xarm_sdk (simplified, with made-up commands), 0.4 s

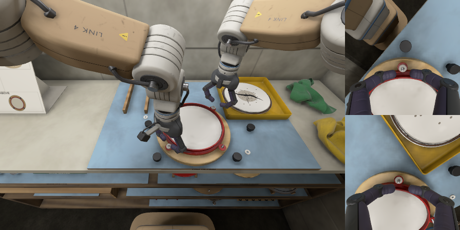R 516 -172 80, 0 0 -100, -64 -77 0, 24, tips 0 -22 130, 0 19 131. L 347 12 68, 0 0 -100, 71 71 0, 24, tips 0 22 130, 0 -19 130. Base. Head 0 49. Camera 109 0 484, 66 0 -75, 0 -100 0
right.set_servo_cartesian([516.3, -171.6, 80.2, -180.0, 0.1, -39.6])
right.set_gripper_position(162)
right.move_thumb(0.0, -21.8, 130.0)
right.move_index(0.0, 18.9, 130.8)
left.set_servo_cartesian([346.5, 12.2, 67.8, -179.9, 0.1, 135.0])
left.set_gripper_position(164)
left.move_thumb(0.0, 21.5, 129.7)
left.move_index(0.0, -19.5, 130.4)
base.move(0.0, 0.0, 0.0)
head.move(0.1, 48.7)

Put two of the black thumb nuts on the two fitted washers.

right.set_servo_cartesian([475.5, -244.5, 87.0, -179.9, 0.0, -21.5])
right.set_gripper_position(228)
right.move_thumb(0.0, -25.7, 130.0)
right.move_index(0.0, 24.9, 130.7)
left.set_servo_cartesian([330.9, 33.9, 86.7, -179.9, 0.1, 136.0])
left.set_gripper_position(235)
left.move_thumb(0.0, 26.1, 129.6)
left.move_index(0.0, -25.5, 130.3)
base.move(0.0, -0.2, 0.0)
head.move(0.2, 48.8)
